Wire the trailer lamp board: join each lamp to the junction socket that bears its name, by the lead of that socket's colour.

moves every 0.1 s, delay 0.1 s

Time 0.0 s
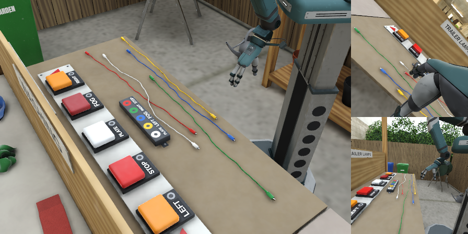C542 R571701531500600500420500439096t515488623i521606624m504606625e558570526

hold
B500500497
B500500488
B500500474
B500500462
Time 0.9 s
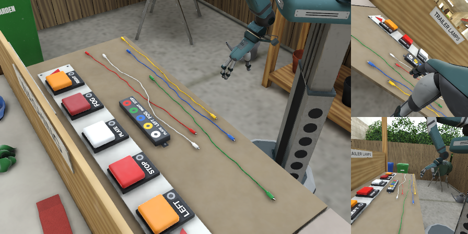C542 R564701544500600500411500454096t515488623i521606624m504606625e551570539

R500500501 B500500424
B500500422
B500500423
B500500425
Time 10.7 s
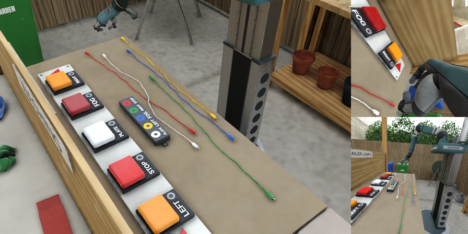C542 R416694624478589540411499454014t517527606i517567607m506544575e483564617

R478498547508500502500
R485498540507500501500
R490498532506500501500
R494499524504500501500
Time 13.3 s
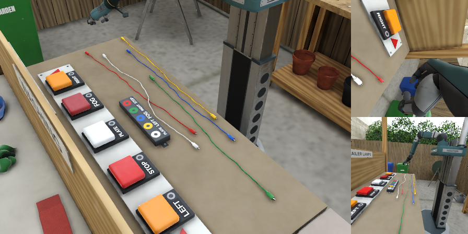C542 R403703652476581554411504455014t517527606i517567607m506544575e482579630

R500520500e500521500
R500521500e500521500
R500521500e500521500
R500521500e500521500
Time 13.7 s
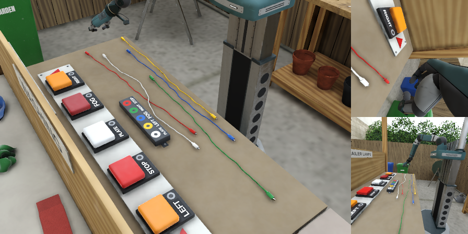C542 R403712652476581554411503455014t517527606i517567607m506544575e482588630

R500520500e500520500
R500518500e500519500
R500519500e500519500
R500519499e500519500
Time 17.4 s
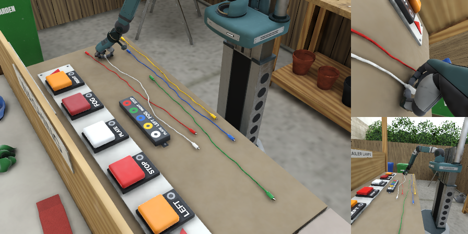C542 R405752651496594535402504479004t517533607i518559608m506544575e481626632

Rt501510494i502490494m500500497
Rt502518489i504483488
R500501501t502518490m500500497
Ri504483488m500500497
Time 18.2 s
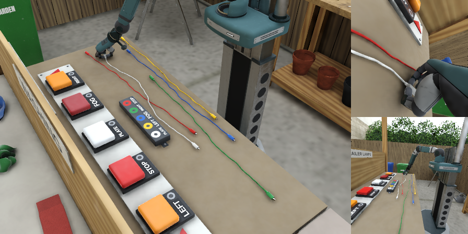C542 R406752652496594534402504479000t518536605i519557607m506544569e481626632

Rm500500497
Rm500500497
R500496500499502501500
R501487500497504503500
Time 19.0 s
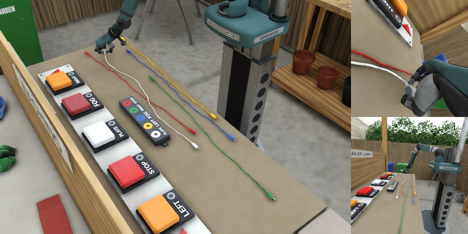C542 R406742649492596528401496488000t518536605i518558607m506545563e483617631

R517462460487509509500t501509496i503489493
R520469454488506508500t501511494i503487491
R521477450488503508500t501513493i501485490m500500501
R521482447488502507500t502515491i499484488
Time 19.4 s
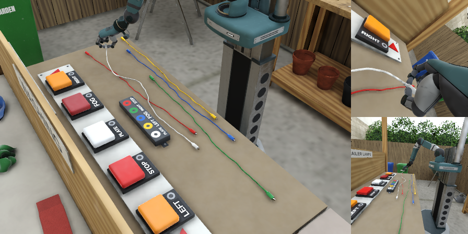C542 R413726633482598512402481503000t517536605i523557607m506545562e489600624

R521486446488500506500t503517490i502482487
R522489445488499506500i503482487
R522491444487499506500t503519490i504480486
R522492444486498505500
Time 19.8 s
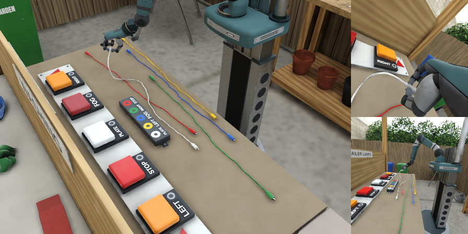C542 R423719610472596495404472509000t518536605i519557607m506545563e492593614

R522495444486498504500
R522497444486497504500
R522498443485496503500
R522499443485496503500
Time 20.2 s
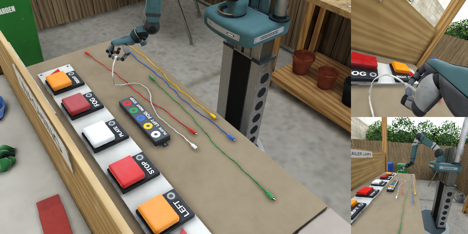C542 R432717587466591475406468512000t518536605i518557608m506545563e493592602

R522501443485495502500
R522502444485495501500
R522502443484495500500
R522501443484494500500
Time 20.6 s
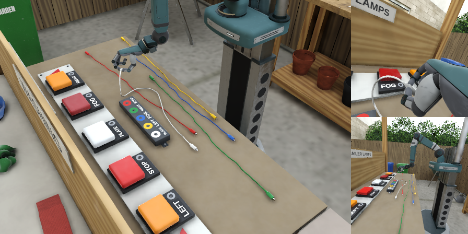C542 R441716562466582454406468513000t518536605i518557608m506545563e494596589

R522501444484494499500
R522501444484494498500
R522502444484493498500
R522502443484493497500
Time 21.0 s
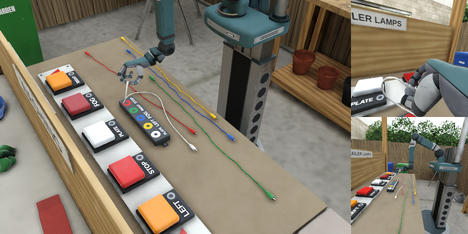C542 R451716538472569433404473512000t518536605i518557608m506545563e497602575

R522502443483493496500
R521503444483494495500t502517491i504481487
R521509446482494493500t503519489i505480485
R520516449480495492500
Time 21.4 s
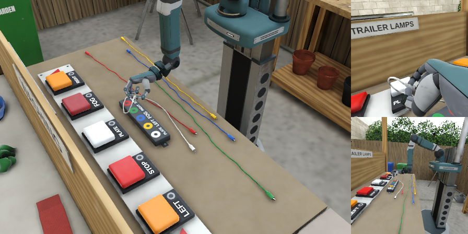C542 R461717514483552416402481509000t518536605i519557608m506545563e502610561

R516521459480497491500
R511524472482499491500
R507524485486500493500
R503522493489500495500
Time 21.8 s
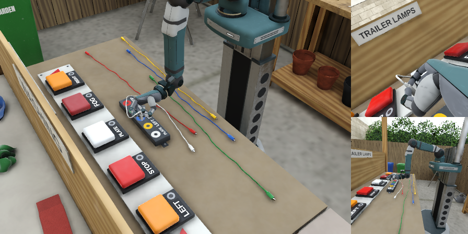C542 R468724495492528404400497507000t518536605i519557608m506545563e506626550

R501517497492501496500t502516492i504483488m500500499
R501511499495501497500t501512495i503486491m500501498
R500506500t500508497i502490493
Rm501500500
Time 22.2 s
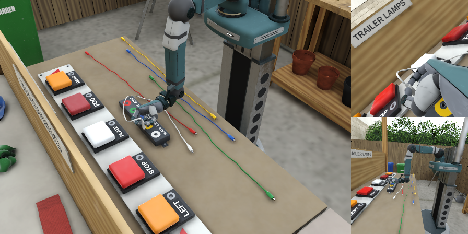C542 R469731493493516402400504507000t518536606i519557608m506545562e506637548

R500500501500500500500t501508497m500499501
hold
hold
hold
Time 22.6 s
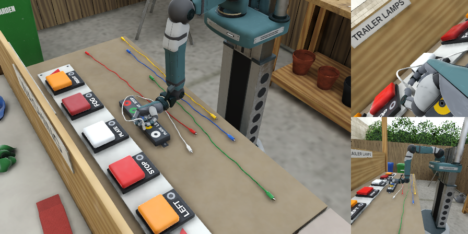C542 R469732493493515401400505508001t518535606i518557608m507545562e506637548

hold
hold
hold
hold
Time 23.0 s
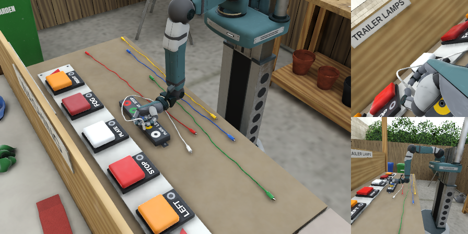C542 R469732493493515401400505508001t518535606i519557608m506545562e506637549

hold
hold
hold
hold
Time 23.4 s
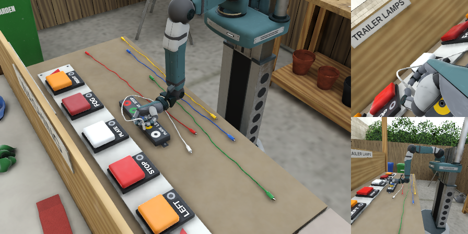C542 R469732493493515401400505508001t518535606i519557608m506545562e506637549

R507500499502499501500
R514500497505497502500
R519500496507496503500
R522502496507495504500
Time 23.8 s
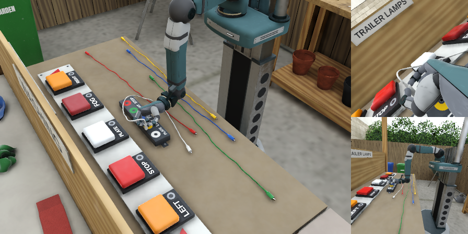C542 R472732493495519402400503506001t518535606i519557608m506545562e507636548

R519504496505495504500
R513504497504497503500
R508505498502498501500
R504505499501499500500
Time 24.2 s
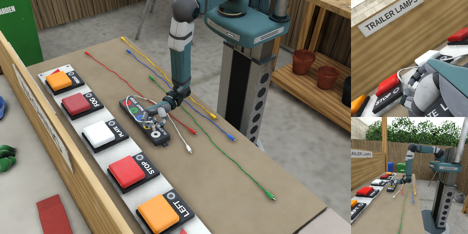C542 R480734492500527404400497500001t518535606i519557608m506545562e510635545

R502505499
R501505499
R500504500
R500504500
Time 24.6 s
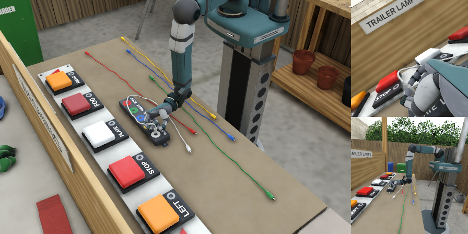C542 R481736491501528404400497499001t518535606i519557608m506545562e511637545

R500504500
R500503500
R500502502
R500501503
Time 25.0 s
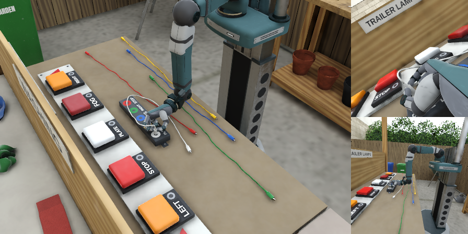C542 R481737491501528404400497499001t519535606i519557607m506545562e511638545

R500501503t500511495i503488492m500500501
R500501503t500514493i503486490
R500501503t501516492i504484489
R501501503500500500500t501518490i504482487
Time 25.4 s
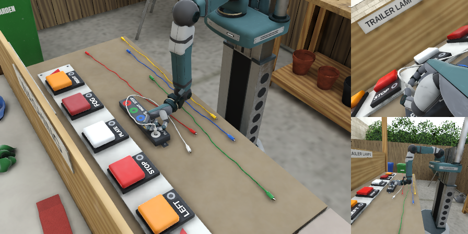C542 R481737492500528404400497499001t519535606i519557607m506545563e510639545

R501503503t501519489i504481485
R502505502t501520488i505480484
R502507502
R501507501
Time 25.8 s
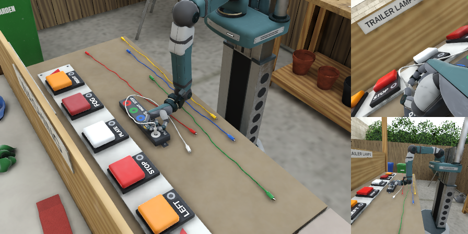C542 R481738493500527404400497499000t519536606i519557608m506545563e510639545

R501508501
R501510502
R501509502
R501510502
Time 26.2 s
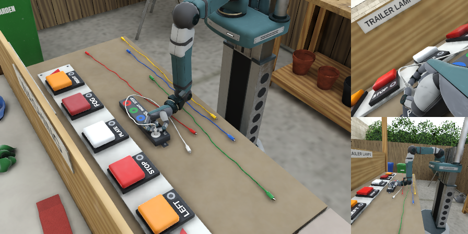C542 R481739493500527404400496499000t519536606i519557608m506545563e510641545

Rt501520487i504480486
hold
hold
hold
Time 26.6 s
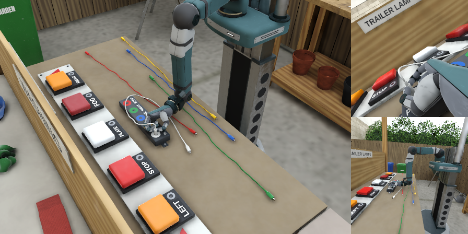C542 R481740493500527404400496499000t521536605i519557608m506545563e510642545

R501502501501500499500
R500497501
R500497500
hold
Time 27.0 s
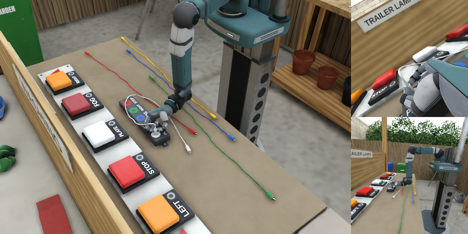C542 R481740493500528404400497499000t520536606i519557608m506545563e510641545

R500501500
R501504501
R501504501
hold
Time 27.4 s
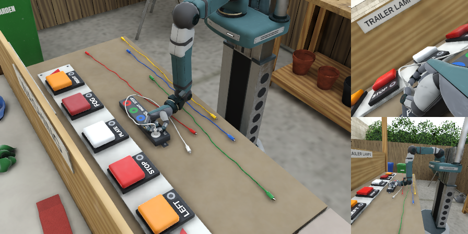C542 R481740493500527404400497499000t520536606i519557608m506545563e510641545

hold
Rt501511494i502489493
R501502501t500499500i500499500
Rt499498500i499502500
R500500501t499496500i498504500
R500498508500501500500t498491500i498510499m500499503
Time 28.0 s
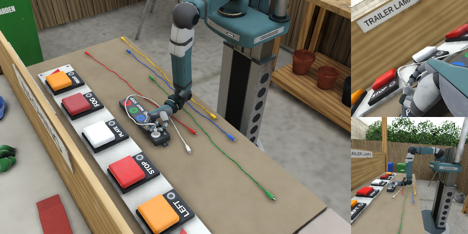C542 R481740493500528404400497499002t520534606i519558609m506545563e510641545

R501494516500502500500t498490500i499510499m500499507
R502490526500503500500t498495500i499506499m500498507
R501487535500505500500t499500500i500501500m500499507
R501485544500506500500i500499500m500500505
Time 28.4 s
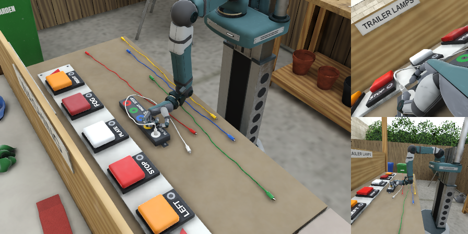C542 R481738500497528404400497502016t518525606i518568608m506543569e508639547

R501482550501507500500
R503474548504507500500
R506467538507505499500m500500501
R514467510512497499500
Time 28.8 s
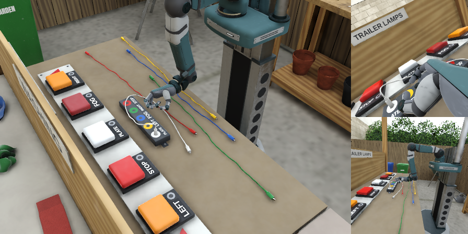C542 R481729520488531406401497512014t518527606i518567608m506543573e502630553

R522471482516490499500
R528480464518485499500
R530490458518484499500
R529501457517483499500
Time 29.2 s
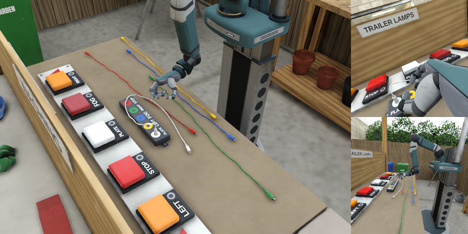C542 R490718517499551414400497500013t518527606i518567608m506543574e510608554

R529512457516483499500
R527525460515484500500
R522534465513486501500
R516537474510490500500
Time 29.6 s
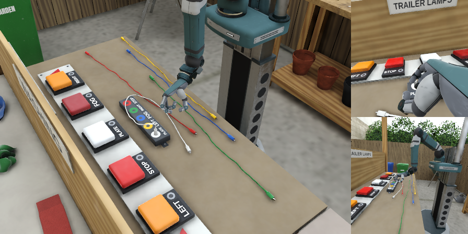C542 R503724500518570431403500475013t518527606i518567608m506543574e522602548

R511536482507493500500
R507530489505495500500
R504523493503497500500
R502516496502498500500
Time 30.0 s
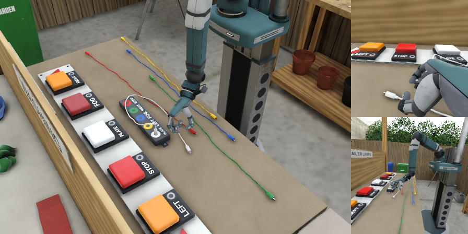C542 R509739492525578442407503464013t518527606i518567608m506543574e525612542

R501510498
R500505499
hold
hold
